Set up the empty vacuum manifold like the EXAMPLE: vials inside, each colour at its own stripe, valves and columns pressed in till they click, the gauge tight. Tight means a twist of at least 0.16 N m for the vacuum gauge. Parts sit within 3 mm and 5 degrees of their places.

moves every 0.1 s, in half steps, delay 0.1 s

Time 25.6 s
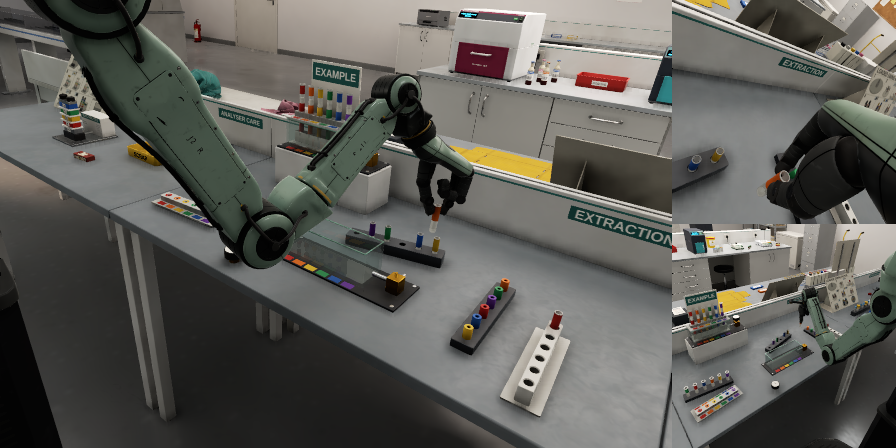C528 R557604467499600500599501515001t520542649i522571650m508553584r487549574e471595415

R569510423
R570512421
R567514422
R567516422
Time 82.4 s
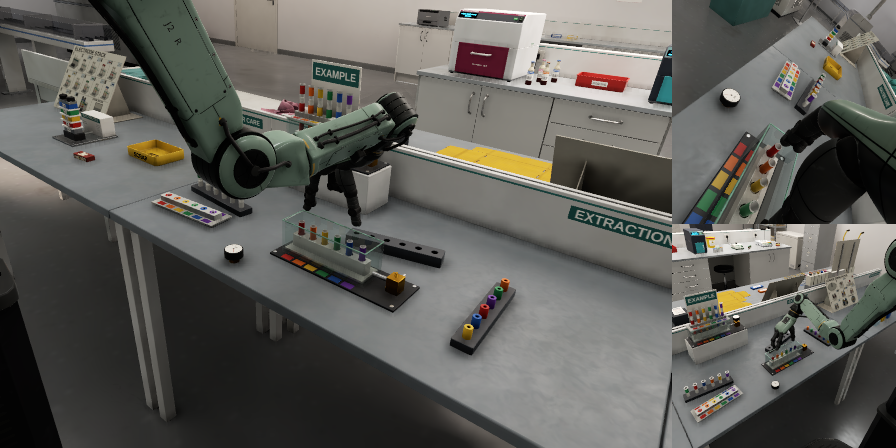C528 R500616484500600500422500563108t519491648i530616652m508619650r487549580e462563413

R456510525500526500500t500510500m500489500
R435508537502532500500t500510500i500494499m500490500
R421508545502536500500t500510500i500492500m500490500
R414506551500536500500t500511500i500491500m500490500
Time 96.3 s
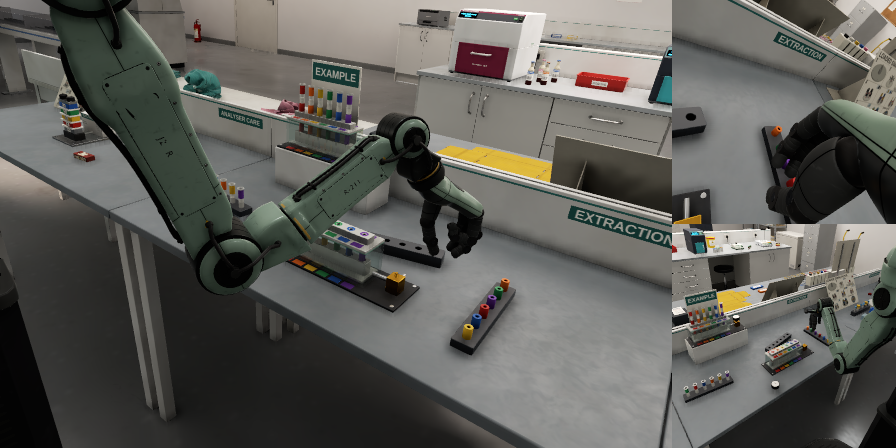C528 R558616446499600500598501518022t520537648i531578650m508577649r487548580e460597401

R578538451498530498500
R568544457498528498500
R547546469498524498500
R528546481500520498500
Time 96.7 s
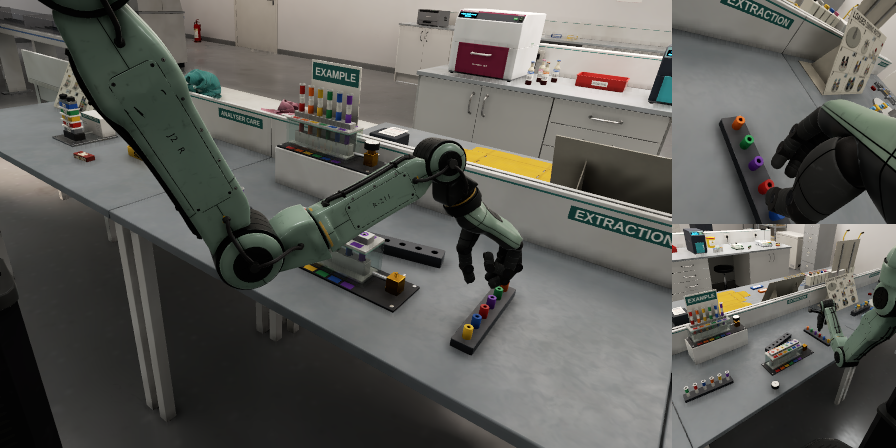C528 R574625436499600500600501497023t520536648i531577650m508578649r487548580e468594402

R511540494500512498500
R502530500
R498516502
hold
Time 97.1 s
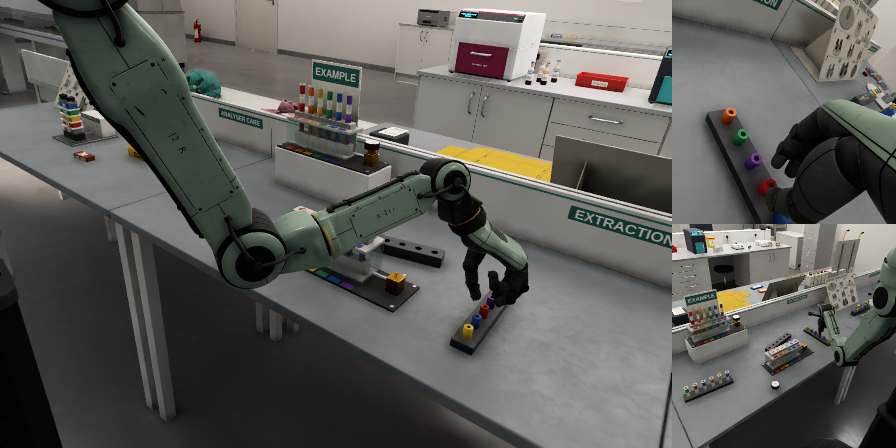C528 R577633434499600500599501489023t520536648i531577650m508578649r487548580e469594402

hold
R498506502
R498514502
R498524500498500498500
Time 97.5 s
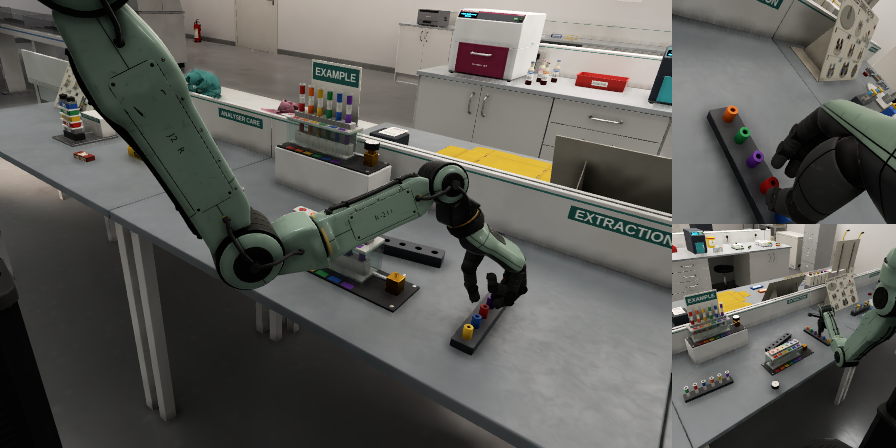C528 R576634435500600500599500489023t520536648i531577650m508578649r487548580e468594401

R498530500i500496499m500499500
R500524500500500500500t500504500i500493499m500496500
R500514500i500494500
Ri500496500m500496500
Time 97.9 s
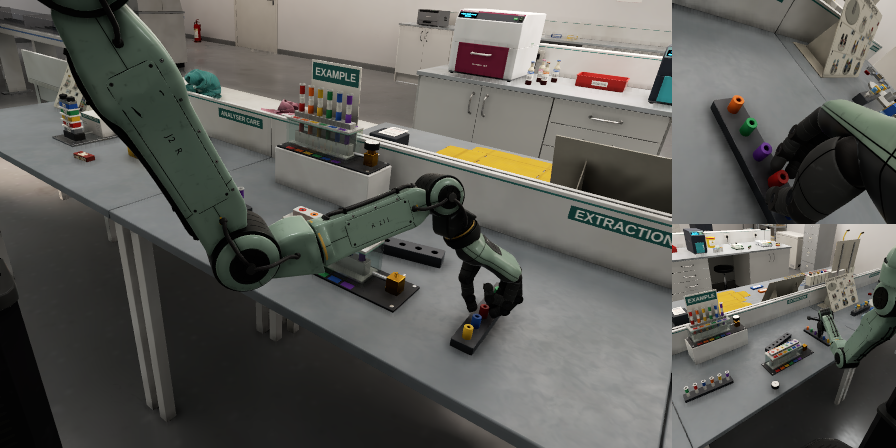C528 R576639434500600499599500489017t520538648i531572650m508575649r487548580e467595401

R500502500t500503500i500495500m500496500
Ri500495500m500496501
Rt500503500i500495500m500496500
R500494500t500499500i500501500m500495500
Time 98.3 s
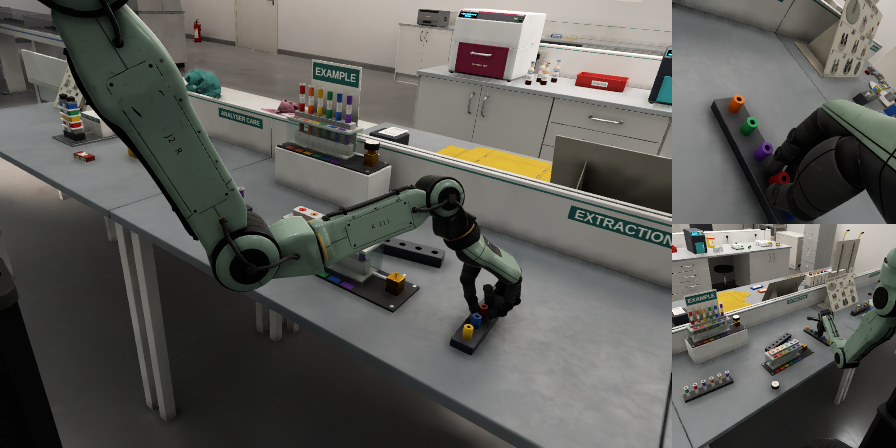C528 R576640434500600499599500489009t520540648i531568650m508571650r487548580e467595401

R500488500t500503499i499497499m500498499
R500478500t501512496i498493497m500495497r500500497
R498468502t501517495i498490497m500494497r500500496
R493458505500494500500i499492497m500494497
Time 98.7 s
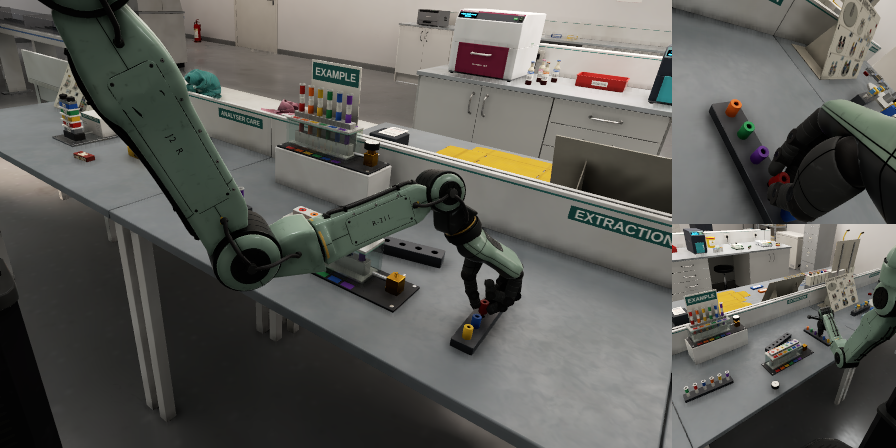C528 R576636434501600499599499489007t520541648i530566650m508568649r487548578e467594401

R483452511500488500500r500500496
R464450523500482500500i498492497m499493497
R447448536500478500500t502517495i498491497m499491496r500500497
R434450543500478500500t503519493i498490496r500501497
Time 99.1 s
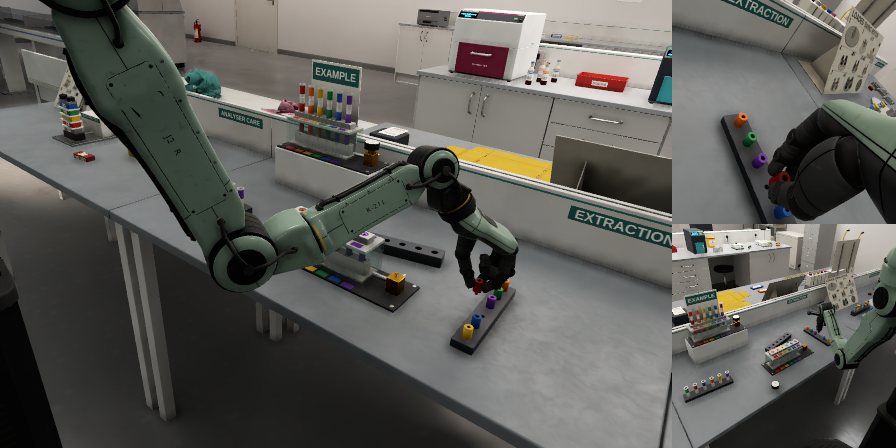C528 R570625438501600500600499500005t519543648i531565650m508569650r487548573e465595401

R426454550500476500500t503520493i497489496m500490495r500501497
R422460551500476500500t503520493i497489496m500488495r500501497
R419466553500478502500t502519493r500501497
R419470555500478502500
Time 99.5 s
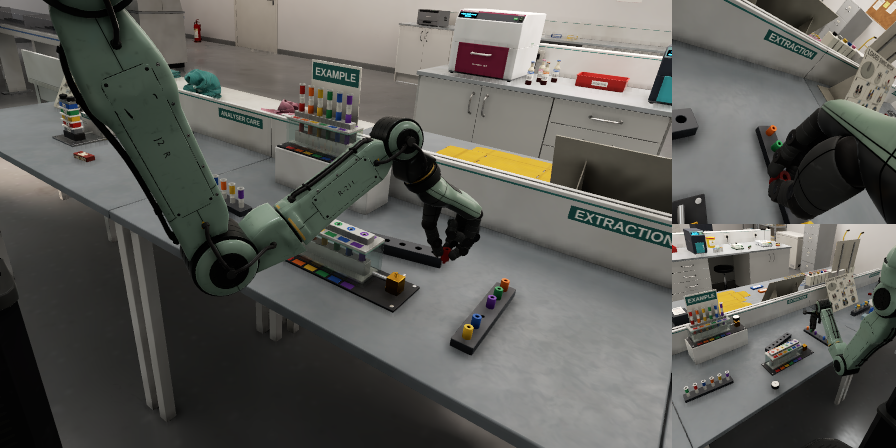C528 R554615449503600500598497518003t520544648i531564650m508569650r487550570e458597401

R419472555502476502500
R417474554502476502500m499487494r500502499
R417476554500478500500
R417478556500478500500
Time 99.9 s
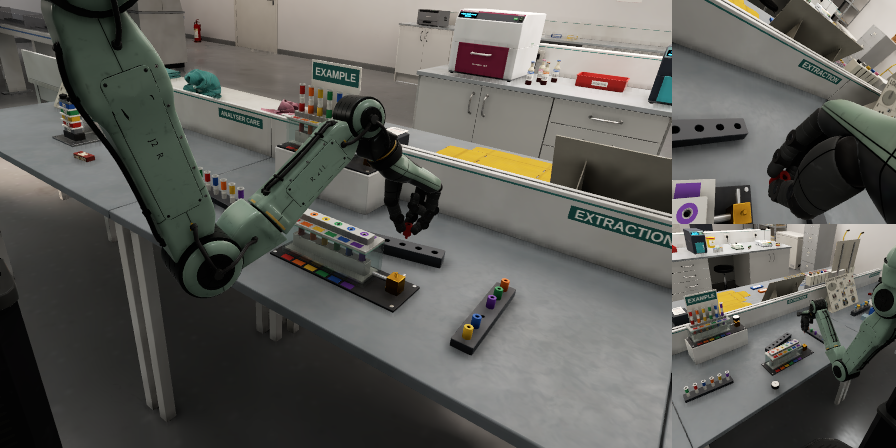C528 R536609461503600500594497534003t520544648i531563650m507569650r487551567e451599402

R417480556502478500500
R417482556502478502500
R415484556502476502500
R415486556500476500500
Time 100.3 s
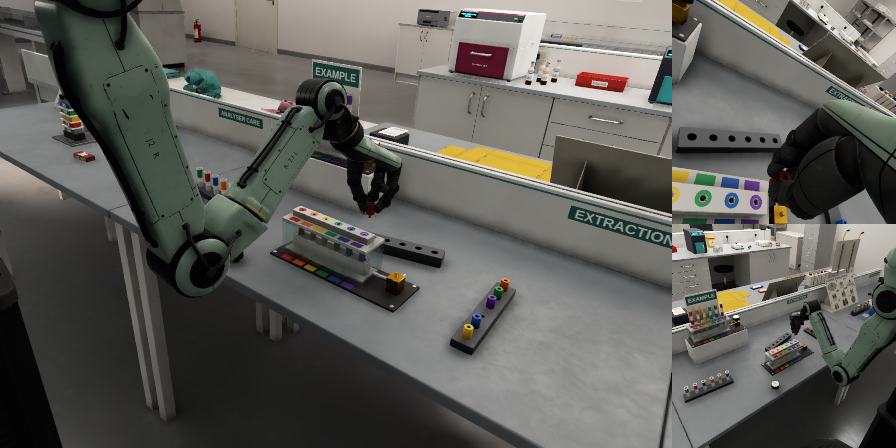C528 R518604474504600501587496550003t520544648i531563650m507569650r487552567e446600402

R416488558500476500500
R416492558502476502500
R414494558502476502500
R417500554502474500500
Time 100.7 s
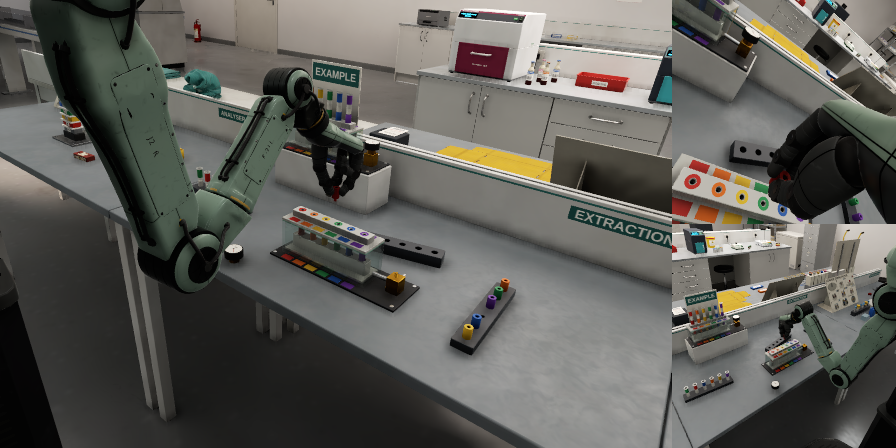C528 R499602486504600502576495564003t520544648i531563650m507569650r487552567e442600404

R426504550502472500500
R445514538502476502500
R466522524502480502500
R483526511
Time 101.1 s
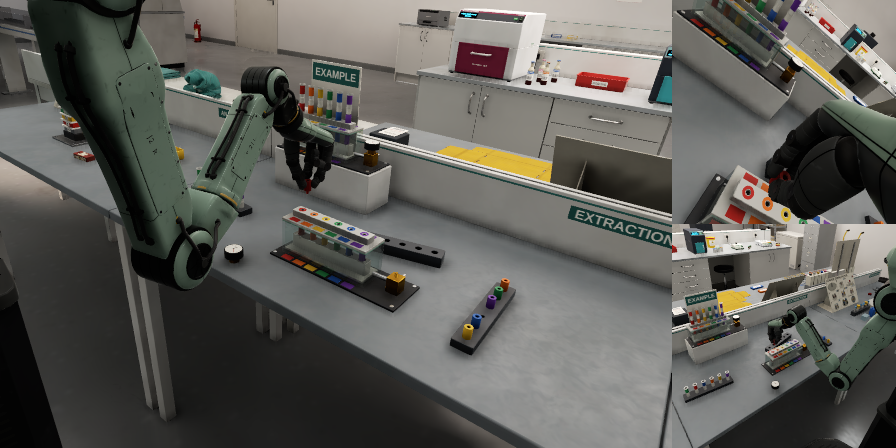C528 R485604496504600503563495578003t520544648i531563650m507568650r487552567e439600405

R495526503
R500516500t501516495i498492497m500489495
Rt500512496i498494497m501491495
R500500500
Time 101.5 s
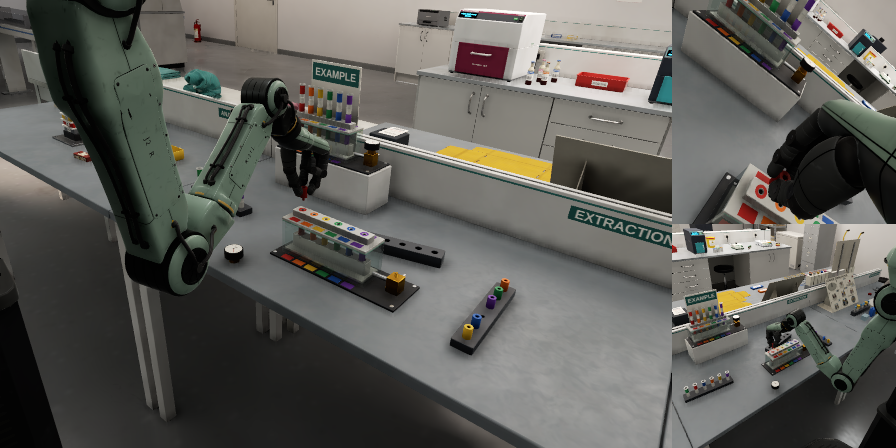C528 R483608496503600504561495579003t520544648i531563650m507569650r487552567e438601403

Ri498494498
R500502500
R500512502
R498522502498498502500
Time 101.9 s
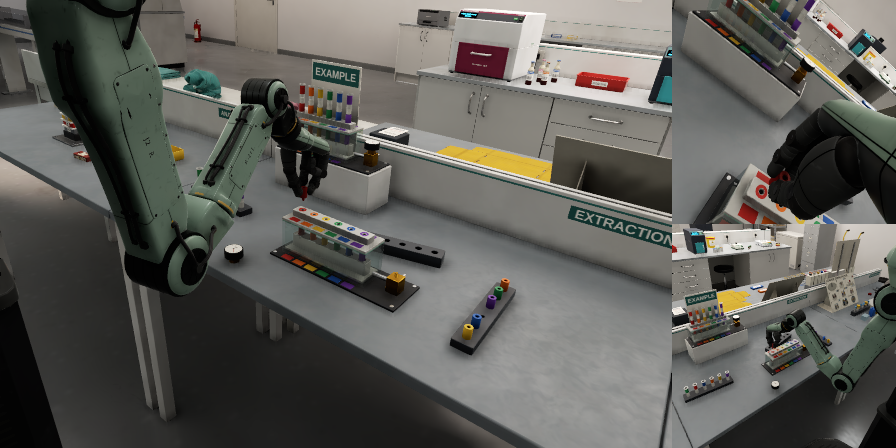C528 R483608497503600504561495579004t519544648i531564650m508569650r487552567e438601402

R498522502
R500518500500500500500
R500512500
R500512500
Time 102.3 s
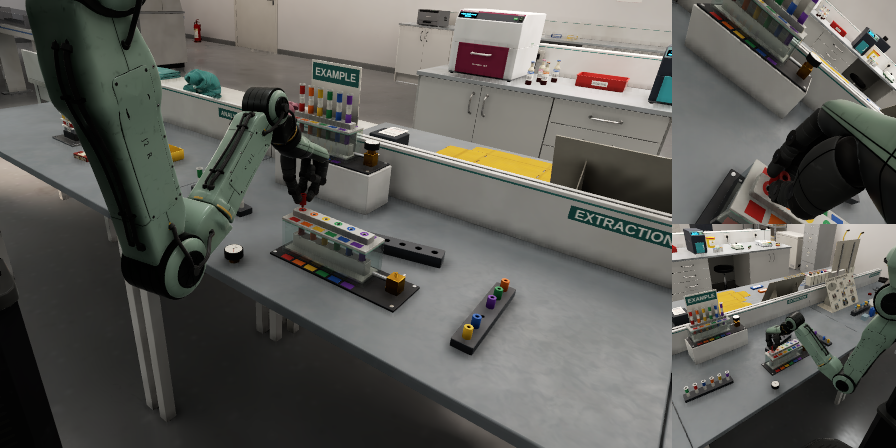C528 R483613497503600503560496580004t519544648i531564650m508569650r487552567e437601401

R500512500
R500514500
R500516500t502515495m499489495
R500520500t502517494i498493497
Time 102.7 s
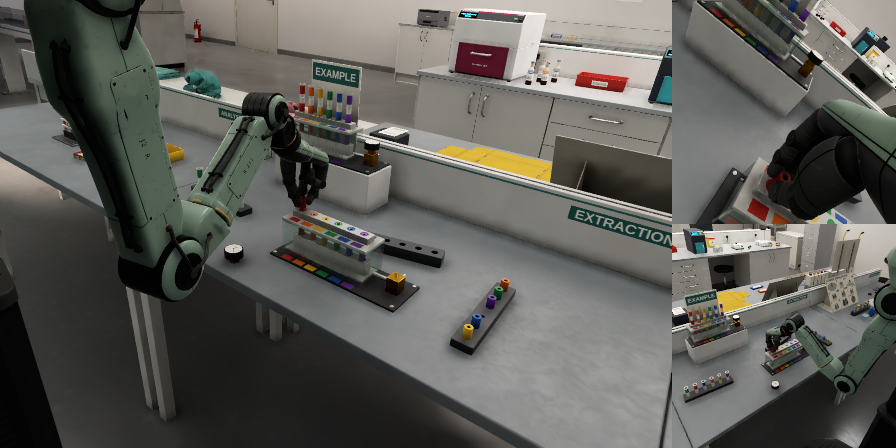C528 R483615497503600504560495580004t519543648i531563650m508569650r487552567e437601400

R500524500t503519493i498492496m499487494
R500528500t503520493
R500532500t502520493i497490496m499489495
R500530500
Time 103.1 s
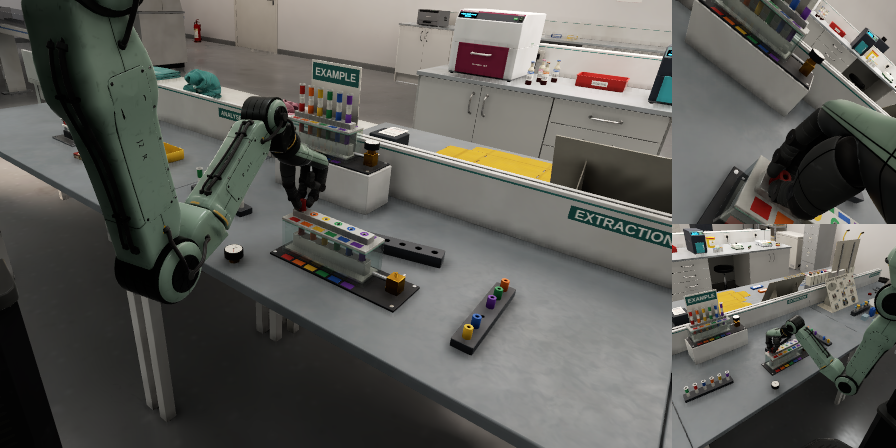C528 R483617497503600504560495580003t520544648i531563649m508569649r487552567e436601399

hold
hold
R502516500t501510497i499495498m500494498
R502508500t501500500i501500500m501500500
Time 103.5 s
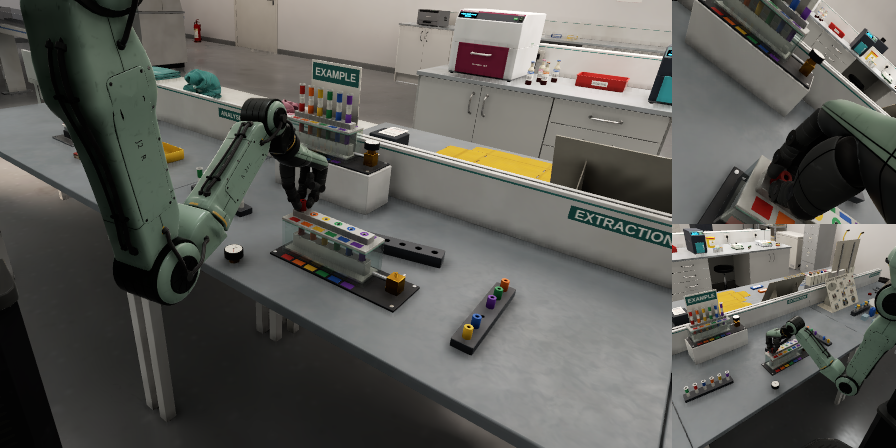C528 R483617497503600504560494580003t519544648i531563649m507569649r487552567e436601398

R502506500t500499500i500501500m500501500
hold
R500504500t500500499i499501500m500501500
Ri500502500m500502500
R500502500t500496500i500506500m500506500r500500501
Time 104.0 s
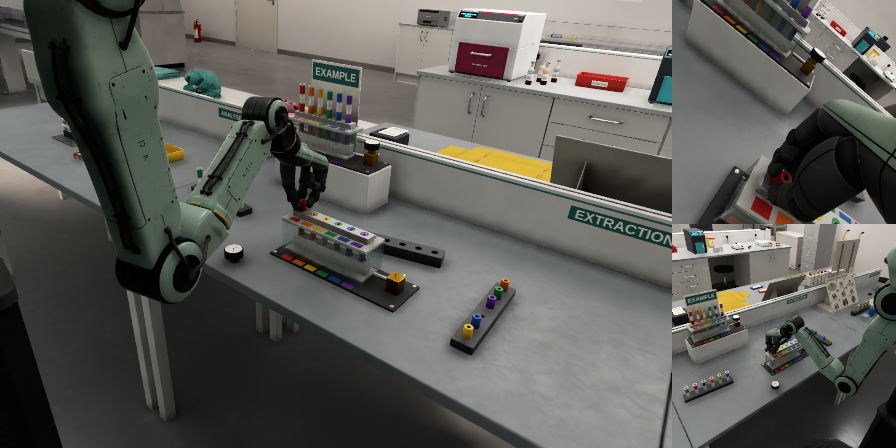C528 R483617497503600504560496580007t519541648i531564649m507570649r487552567e436601399

R500498500t500492501i500514500m501509500r500498505
R502488500t500492501i500515500r500499506
R502480500t500496501i500508501m501502501r500499506
R500468500t500501501i500501501r500499506
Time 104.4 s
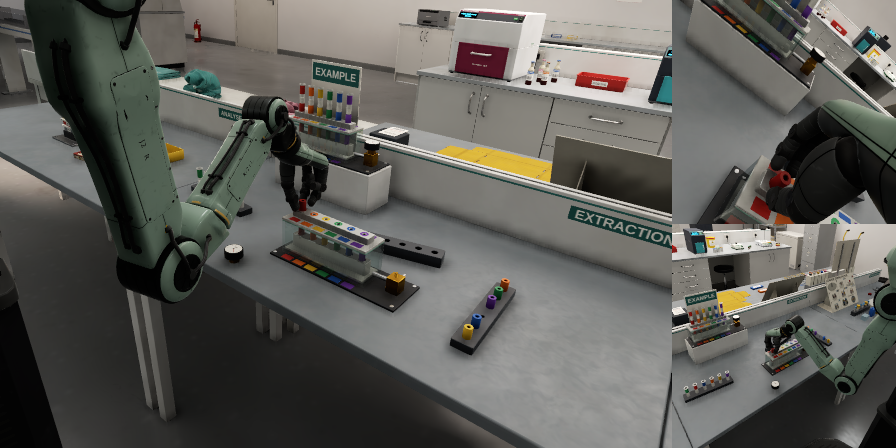C528 R483616497503600503560496580024t519535648i531577649m508578649r487551572e436601399

R502462498500502500500t500502500m500498500r500498505
R520464492498506500500i500498500r500498504
R544470485498512500500
R568478478500514502500
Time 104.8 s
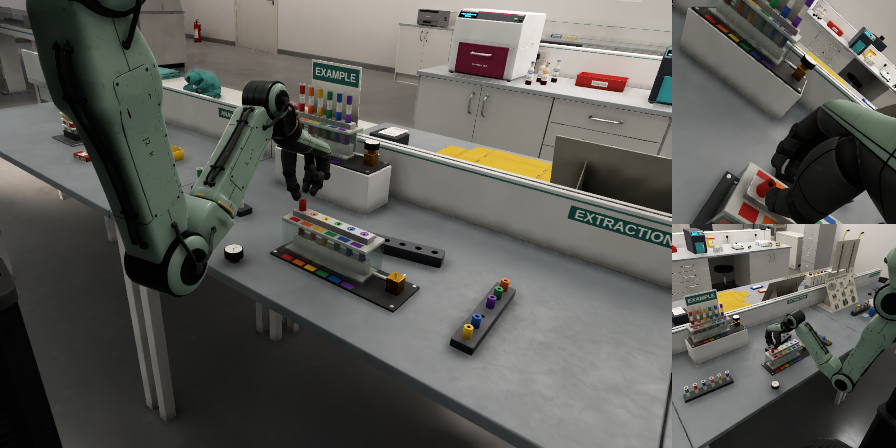C528 R485608496503600503562496578023t519535649i531578650m508577650r487549578e438601403

R588488471500514502500r500500501
R596496469498514500500
R595502467498514500500
R595504467500514500500
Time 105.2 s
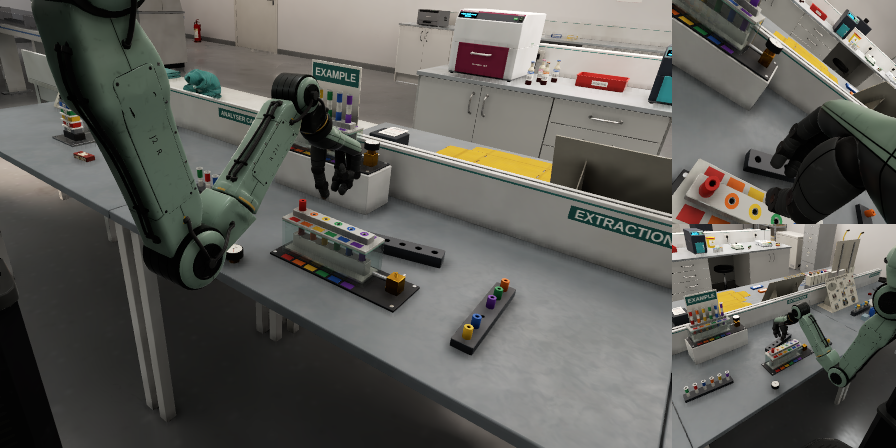C528 R503605490502600502570497571023t519535648i531577650m508577650r487548580e444599406

R595506467500514500500
R597508467498512498500
R597510467498512498500
R594512469500514500500
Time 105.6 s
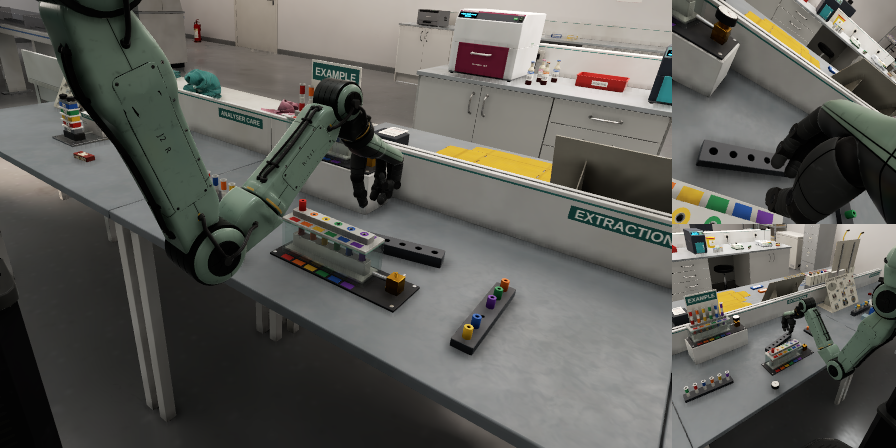C528 R524607483501600502577498564023t519535648i531577650m508577650r487548580e452597408

R592514468500514500500
R594514469498512498500
R594516469498512498500
R594518469500512498500
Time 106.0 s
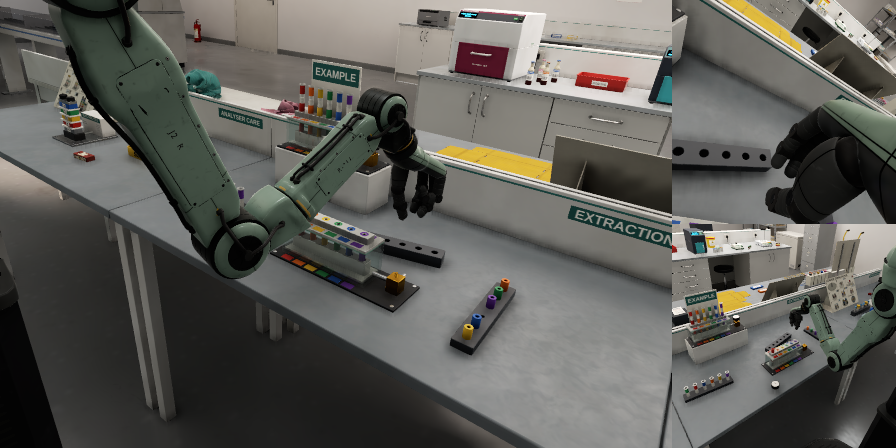C528 R545610475501600501583499556023t519535648i531577650m508577650r487548580e462594409

R594520469500512500500
R592522468500512500500
R592524468500514498500
R590528470498514498500
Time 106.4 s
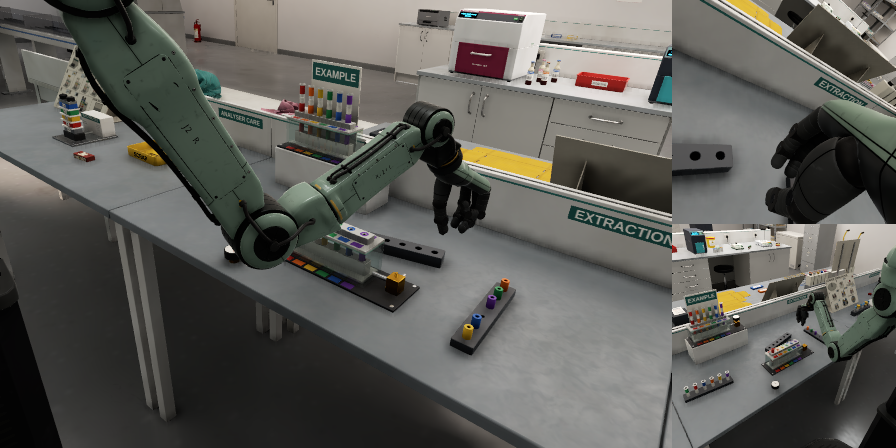C528 R566614468500600501587500549023t519535648i531577650m508577650r487548580e473590410

R588532471498514498500
R583538473500514498500
R575544475500512498500
R553546482500512498500
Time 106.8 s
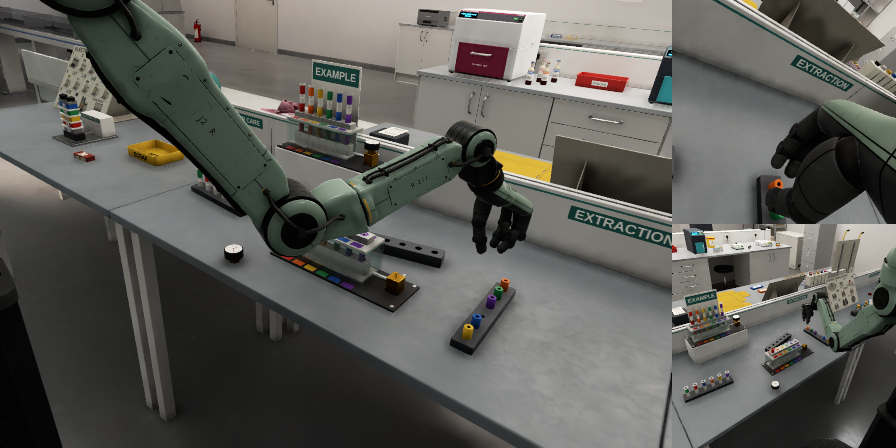C528 R586621461499600500592501539023t519535648i531577650m508577650r487548580e484584410

R531544490500510498500
R513538497499506496500
R502530502
R497518504500500498500
